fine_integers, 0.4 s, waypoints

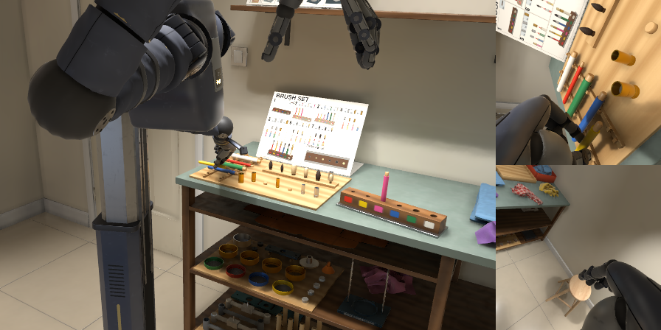R 315 -469 582, 0 0 -100, 100 0 0, 96, tips 15 -12 123, 21 106 124, 4 106 125, -13 107 122, -28 104 102. L 47 550 69, -45 22 -87, -44 -90 0, 1, tips 15 -35 125, 16 -58 126, 7 -43 69, -10 -41 61, -21 -40 55. Base. Camera 282 -1073 643, -7 94 -33, 100 9 3
31518,-46927,58176,-22213,-22184,-19,9600,1493,-1202,12307,2112,10563,12425,394,10632,12533,-1255,10667,12163,-2816,10435,10224,4724,54951,6904,-28519,6644,7675,81,1483,-3482,12467,1592,-5775,12594,660,-4350,6891,-961,-4066,6120,-2139,-4005,5546,0,0,0

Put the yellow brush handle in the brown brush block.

31549,-46910,58180,-22213,-22181,-16,9600,1492,-1200,12307,2112,10562,12425,393,10631,12533,-1256,10666,12164,-2816,10434,10224,18221,50809,13396,-30097,9071,3942,0,1589,-4023,12301,1680,-5236,12398,654,-4341,6915,-974,-4023,6178,-2101,-3951,5583,4,1,-4
